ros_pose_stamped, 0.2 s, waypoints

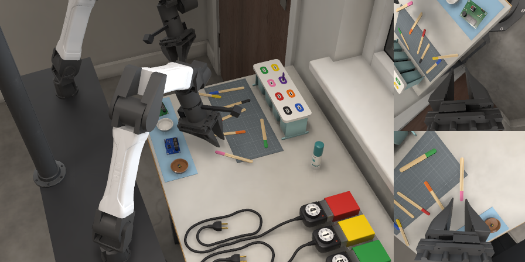R 419 -62 50, 21 -14 -97, -75 -65 -7, 27. L 410 254 72, 11 -46 -88, -69 60 -40, 27. Camera 79 -955 1171, 20 63 -75, 94 -35 -5
right_pose: {position: {x: 0.4193, y: -0.0619, z: 0.0498}, orientation: {x: 0.900, y: -0.416, z: 0.127, w: 0.020}}
right_gripper: {position: 0.0268}
left_pose: {position: {x: 0.4103, y: 0.2541, z: 0.0722}, orientation: {x: 0.376, y: -0.894, z: 0.242, w: 0.042}}
left_gripper: {position: 0.0266}

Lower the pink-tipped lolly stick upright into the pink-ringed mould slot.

right_pose: {position: {x: 0.4170, y: -0.0630, z: 0.0428}, orientation: {x: 0.921, y: -0.374, z: 0.106, w: 0.035}}
left_pose: {position: {x: 0.4103, y: 0.2541, z: 0.0722}, orientation: {x: 0.376, y: -0.894, z: 0.243, w: 0.041}}
